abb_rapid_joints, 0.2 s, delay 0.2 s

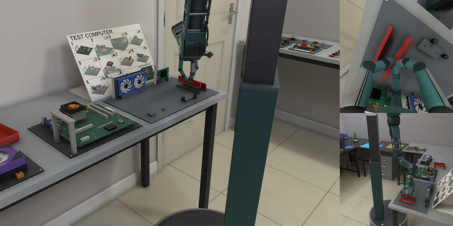R joints 69 12 85 -31 -70 -127, 180 -404 61, 0 0 -100, 47 88 0, 2, tips 0 -14 152, 6 4 150, -6 3 152. Torso joints 798. Base. Camera -83 1042 579, 21 -88 -43, -97 -25 2
MoveAbsJ [68.7,11.5,84.5,-31.3,-70.5,-126.6], vmax, fine, tool0;
g_MoveTo 2.0;
Set_thumb [0.0,-14.0,151.6];
Set_index [6.1,3.5,150.0];
Set_middle [-5.9,3.4,151.6];
Set_torso [798.4];
Set_base [0.0,0.0,0.0];

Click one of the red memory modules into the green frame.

MoveAbsJ [68.6,11.5,83.0,-31.7,-69.1,-125.6], vmax, fine, tool0;
g_MoveTo 24.2;
Set_thumb [0.0,11.1,136.1];
Set_index [-20.3,-11.5,126.8];
Set_middle [23.0,-13.6,125.6];
Set_torso [806.1];
